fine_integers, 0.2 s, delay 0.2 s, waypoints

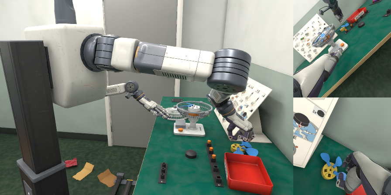R 497 -519 928, 0 0 -100, 30 -95 0, 9, tips 18 30 106, 18 65 107, 6 43 74, -10 40 66, -22 39 59. L 475 -44 907, 3 -8 -100, -37 93 -9, 29, tips 56 -104 74, 26 -141 100, 4 -153 102, -18 -145 97, -40 -122 85. Base. Camera -334 -716 1356, 72 63 -29, 65 -76 -1
49706,-51878,92808,31038,4788,27,935,1766,2957,10634,1775,6457,10745,648,4327,7389,-966,4050,6559,-2163,3869,5919,47506,-4374,90675,-5841,30689,-1342,2863,5593,-10363,7448,2618,-14110,10007,423,-15341,10213,-1777,-14499,9709,-3954,-12248,8495,0,0,0

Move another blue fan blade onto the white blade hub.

49695,-52101,91408,31022,4689,22,1009,1760,2951,10610,1773,6465,10834,647,4331,7403,-966,4048,6503,-2146,3836,5858,47470,-4334,90743,-5842,30690,-1349,2824,5602,-10357,7450,2643,-14364,9628,432,-15355,10197,-1769,-14497,9713,-3984,-12330,8531,6,6,8
